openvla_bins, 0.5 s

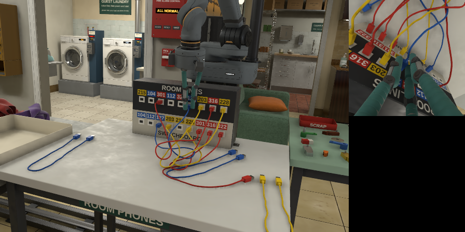R 47 -40 1077, -3 92 39, -51 33 -80, 18. Base. Camera 396, 5 -96 -26

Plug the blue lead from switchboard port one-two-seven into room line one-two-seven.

131 126 137 127 123 127 19 128 128 128
